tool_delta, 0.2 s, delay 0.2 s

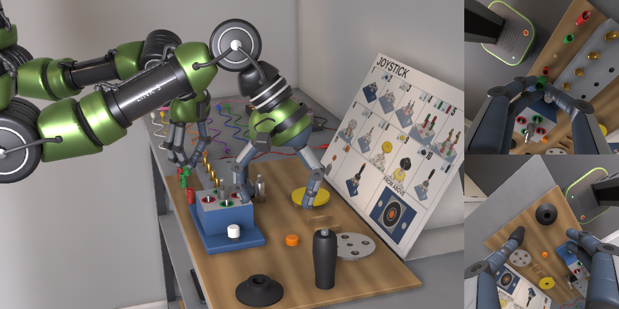R 45 420 867, -7 100 2, -96 -7 29, 76, tips 0 -47 146, 12 46 147, -12 46 147. L -116 492 1198, -10 99 -4, 75 10 66, 2, tips 0 10 146, 12 -15 148, -12 -4 145. Base. Camera 601, -2 37 93, 100 6 0

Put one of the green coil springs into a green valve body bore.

R500500500500500500501t500500500i500500500m500500500 L399453469501500500498t500493497i500509497m500500500 B500500500
